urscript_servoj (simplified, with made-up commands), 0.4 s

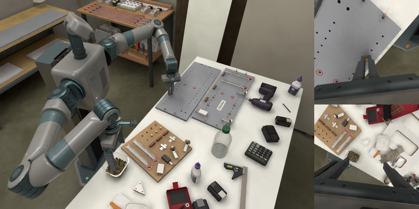R joints 103 71 -71 123 -68 114 -133, 425 -398 1165, 0 0 -100, 18 -98 0, 122. L joints 88 68 -110 125 76 -73 0, 452 365 847, 0 0 -100, -86 -51 0, 10. Torso joints 717. Base. Camera 750 -828 1971, -23 67 -71, 95 30 -2
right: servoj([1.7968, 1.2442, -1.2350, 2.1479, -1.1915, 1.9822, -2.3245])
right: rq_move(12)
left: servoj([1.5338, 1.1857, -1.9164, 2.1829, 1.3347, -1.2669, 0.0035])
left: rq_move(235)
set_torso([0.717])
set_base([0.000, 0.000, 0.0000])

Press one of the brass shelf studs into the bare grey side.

left: servoj([1.5150, 1.1804, -1.9217, 2.1741, 1.3162, -1.2505, 0.0064])
left: rq_move(255)
set_base([0.000, 0.000, -0.0002])
